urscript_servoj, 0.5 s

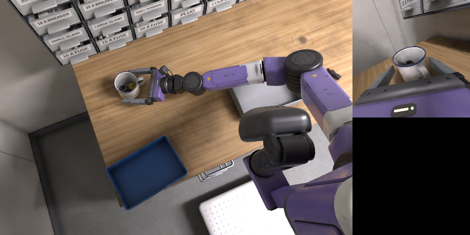R joints 27 62 -112 85 -38 -8 -77, 887 367 41, 47 82 -34, 87 -50 0, 110. Torso joints 440. Camera 423 368 988, 28 -12 -95, -39 -92 0
servoj([0.4793, 1.0893, -1.9490, 1.4880, -0.6649, -0.1380, -1.3427])
rq_move(0)
set_torso([0.440])

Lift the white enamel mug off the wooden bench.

servoj([0.4402, 1.0732, -1.9265, 1.4407, -0.6668, -0.1345, -1.3391])
rq_move(93)
